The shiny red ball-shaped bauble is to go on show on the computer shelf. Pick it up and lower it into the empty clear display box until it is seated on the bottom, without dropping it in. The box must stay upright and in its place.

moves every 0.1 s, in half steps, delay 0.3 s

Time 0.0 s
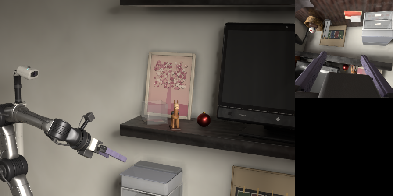C511 R479614594565553555431509572080e381581604

hold
R509498505495494493500
R522496513488484485500
R536494520480474476500
R547492527472466468500
R550492530470462462500
R551492532469462460500
R551490532471464460500
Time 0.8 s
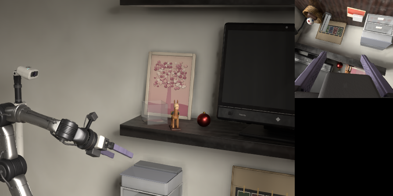C511 R485613597563551558424527559080e382580599

R551490532471464458500
R551490532470464456500
R552492533470466456500
R550490534472468455500
R551490536474468455500
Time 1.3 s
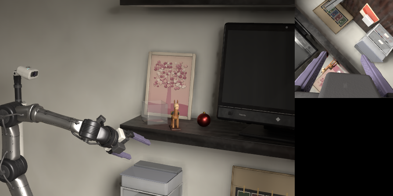C511 R499611606559546566429568517080e392577589

R550490539474468455500
R550492539472468455500
R548490541473470453500
R549490543474470450500
R550492545474472450500
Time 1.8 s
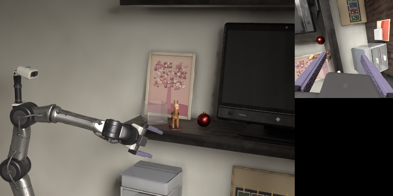C511 R514608616555540573465591477080e406576584

R549492547474472450500
R548490550474472450500
R546490553474474450500
R547490555476474449500
R548490556476474449492
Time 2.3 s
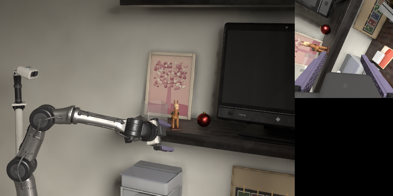C511 R527606629551535578519585450080e421578583

R547490559475476447500
R546488562477478447500
R547490565477478447500
R547490570477478447500
R546488572479478446500
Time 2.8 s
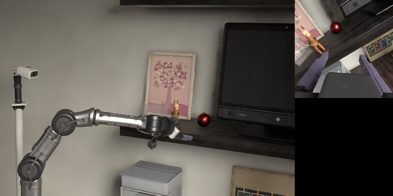C511 R541603645547530583566550444072e437582586

R546488574479478446500
R547490576479480446500
R543490578479482446500
R535490568484484455500
R526492550489488468500
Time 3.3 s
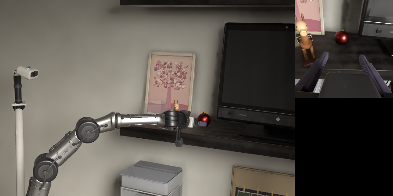C511 R554600665543526586590496456072e454590594

R516496530495494481500
hold
hold
hold
R502500521498500501500
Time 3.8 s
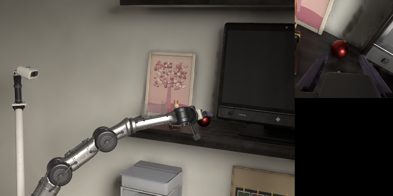C511 R561598679541523588587463469072e468601602

R503500546
R506504560498502501500
R510506558498502501494
R513508549498500501500
R514508535
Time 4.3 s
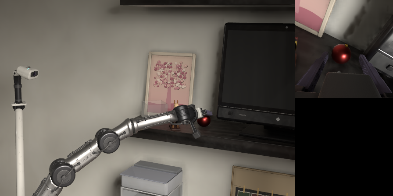C511 R562599686541524588588463469072e469603605

R509504518
hold
R501498502
R501502502500500500492
hold
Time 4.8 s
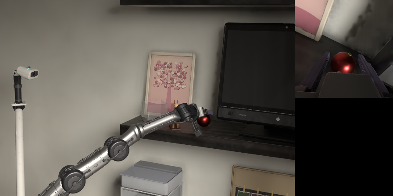C511 R565600696542525587588463469066e477613614

hold
hold
R499500498500500500492
hold
hold
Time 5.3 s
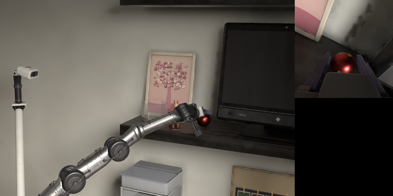C511 R565600696542525587588463469058e477613614

hold
R495482487503500501494
R488460470507500502500
R484440453509500501500
R481432441509502501500
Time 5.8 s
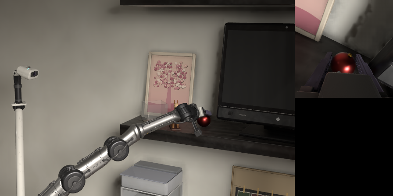C511 R564600695541525588588463469054e477613614

R475422437512502502500
R474418435514502503500
R473416436514502503500
R467418444512506504500
R459426471513516506500
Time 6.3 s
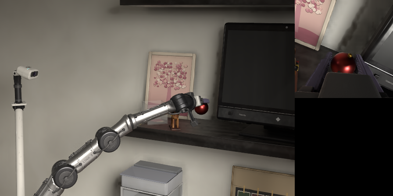C511 R559581681542517589588468464054e470602605

R452440499513528510500
R451464528509534512500
R454484546507534512500
R461496548504528511500
R466496539503522507500
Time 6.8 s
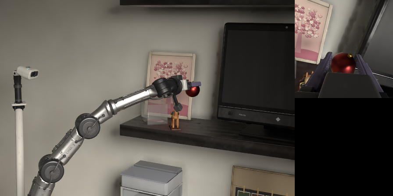C511 R548562673555509583582479447054e454588598

R472498537503520507500
R473496534503520507500
R475498534503520507500
R475500534503518507500
R473500534503520507500
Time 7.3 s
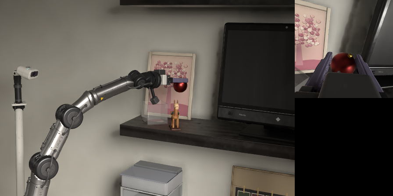C511 R538560685573511568569488428054e437581603

R468500538504524509500
R464502544504528509500
R460512550504530511500
R455530556503530514500
R457546555500524515500
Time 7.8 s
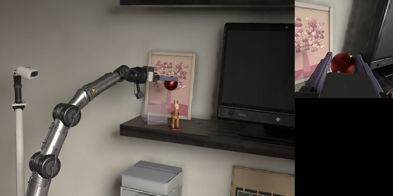C511 R530560695584516552553494416054e434582612

R463558549498518516500
R471554535496514512500
R482542524495508509500
R490524513498504505500
hold
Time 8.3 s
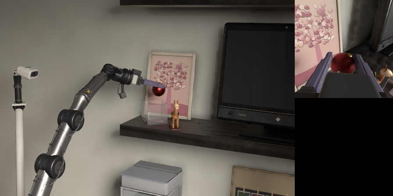C511 R518572709591528532533500406054e433591633

hold
R503514501498498505500
R505530502496500512500
R508544503496500517500
R508550503494500517500
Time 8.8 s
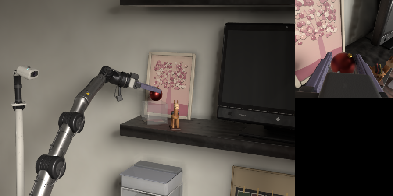C511 R516576712591531529530500405054e433595638

R507548502494500517500
R507546502495500515500
R505540502497500514500
R505538502496500512500
R504532500498498512500
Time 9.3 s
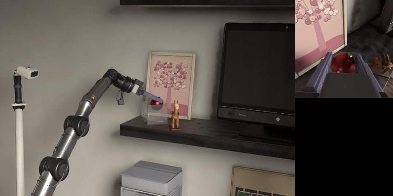C511 R518588712585546527530500405054e437599641

R503524501498498512500
R501518504499496509500
R501518504498496507500
R500510500500498506500
R501512502
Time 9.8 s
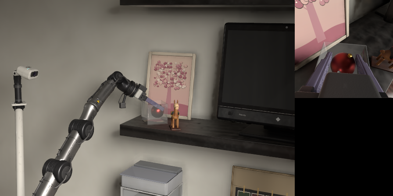C511 R519597713578556527532501405054e441604644

R500508500501498504500
R501508502500498504500
hold
R500504500
hold
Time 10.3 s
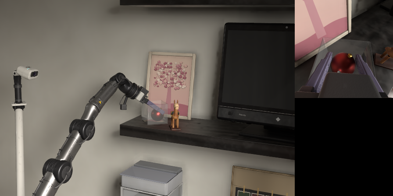C511 R520600713575559529533503406054e442603643

hold
hold
R500500500500500500510
hold
hold
R500494500501500497495
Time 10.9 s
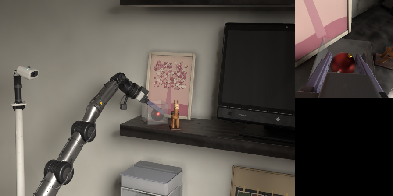C511 R520600713575560528534503406054e443606645

R499490498500502496500
R496482495500504494500
R491480495499504492500
R482472492500504494500
R470464488500504496500
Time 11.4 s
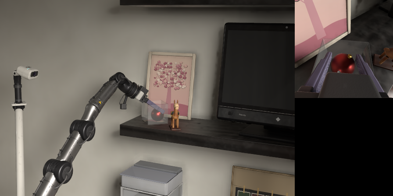C511 R520599713576558528533502405055e442604644

R456458485499502496500
R443450480
R434444479501500497500
R430442474501500497525
R426452460500500500500
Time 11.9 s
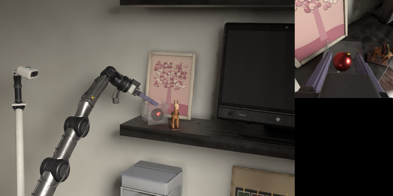C511 R511589710580554525530500405055e437601643

R428466447498500505500
R432476441497500510500
R441486448497500510500
R456490459497500508500
R472496472498500507500
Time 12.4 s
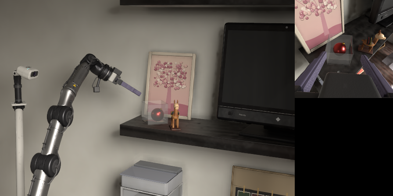C511 R491576699580555525530500405080e424587631

R487500488
R496500495
hold
hold
hold
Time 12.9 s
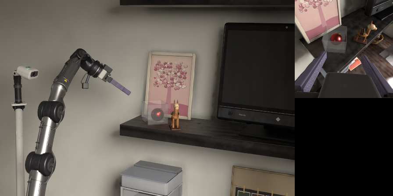C511 R482575691576560524530500405080e418581620

hold
hold
hold
hold
hold
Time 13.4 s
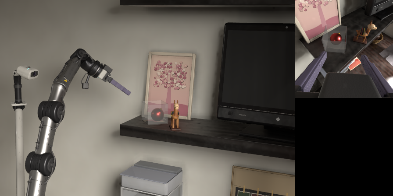C511 R483574691576560524530500405080e418581620

hold
hold
hold
hold
hold
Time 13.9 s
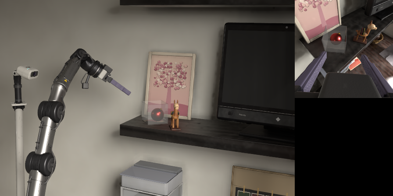C511 R483574691576560524530500405080e418581620

done
